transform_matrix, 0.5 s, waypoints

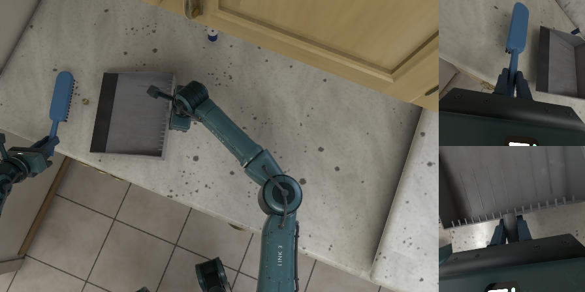R 637 -233 72, 14 27 -95, 88 -48 -1, 22. L 702 105 77, 49 -53 -69, -47 -83 30, 18. Camera 323 -230 1149, 17 -8 -98, -39 -92 1
right matrix: 0.462 0.876 0.143 0.637 0.833 -0.483 0.269 -0.233 0.304 -0.005 -0.953 0.072; gripper: 0.022
left matrix: 0.738 -0.467 0.488 0.702 -0.176 -0.831 -0.528 0.105 0.652 0.304 -0.695 0.077; gripper: 0.018

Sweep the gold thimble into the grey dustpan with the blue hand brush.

right matrix: 0.454 0.878 0.148 0.639 0.834 -0.478 0.275 -0.229 0.312 -0.001 -0.950 0.056; gripper: 0.000
left matrix: 0.736 -0.468 0.490 0.702 -0.175 -0.830 -0.530 0.105 0.654 0.304 -0.692 0.078; gripper: 0.000
